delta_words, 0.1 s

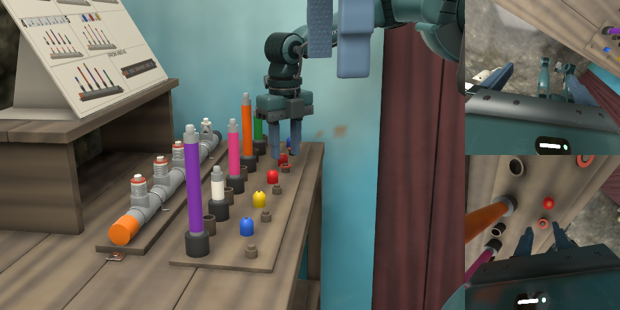R 97 310 1027, 0 100 0, 87 0 50, 38. L 77 43 407, 0 100 0, -2 0 100, 110. Base. Camera 365, -1 29 96, 100 4 0

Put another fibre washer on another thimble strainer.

R down 10 away 1 tipaway 0 L right 0 B500500500
